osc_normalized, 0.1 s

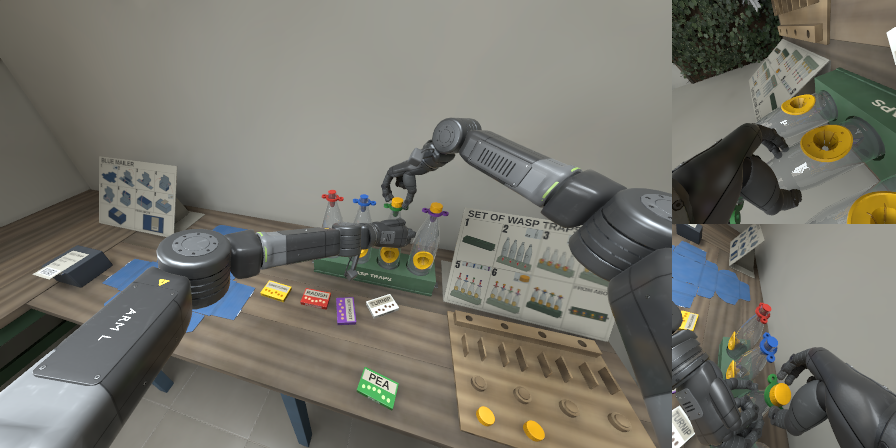R 652 -171 308, 0 0 -100, 78 62 0, 38, tips 15 20 124, 24 73 125, 7 73 125, -10 40 66, -21 39 60. L 646 -174 205, 89 -26 -37, 28 96 0, 53, tips 14 -12 125, 23 -81 125, 6 -79 125, -10 -43 56, -22 -42 51. Base. Head 0 36. Camera 85 -2 646, 80 0 -59, 0 -100 0

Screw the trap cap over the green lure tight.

[0.000, -0.003, 0.003, 0.000, 0.000, 0.000, 0.33, 0.005, 0.030, 0.000, 0.000, -0.022, 0.000, 0.000, -0.025, 0.000, 0.000, 0.000, 0.000, 0.000, 0.000, 0.000, 0.000, 0.000, 0.000, 0.000, 0.000, 0.000, 0.22, 0.000, 0.000, 0.000, 0.000, 0.000, 0.000, 0.000, 0.000, 0.000, 0.000, 0.000, 0.000, 0.000, 0.000, 0.000, 0.000, 0.000, 0.000, 0.000, 0.000]
